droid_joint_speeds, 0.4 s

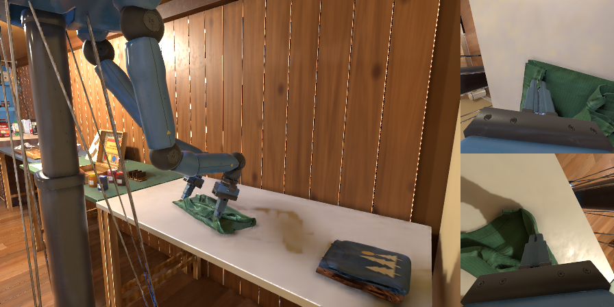R joints -3 3 82 8 -103 -66, 373 -166 63, -32 12 -94, -88 32 35, 3. L joints -7 27 36 1 -97 -88, 419 166 32, -55 5 -83, 83 -7 -55, 5. Torso joints 836. Base. Camera -226 -932 482, 64 74 -17, 76 -65 0

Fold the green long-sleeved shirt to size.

[0.09, 0.24, -0.41, 0.05, -0.02, -0.01, 1.00, 0.00, 0.01, -0.01, 0.00, 0.01, 0.00, 0.97, 0.000, 0.000, 0.000, 0.000]
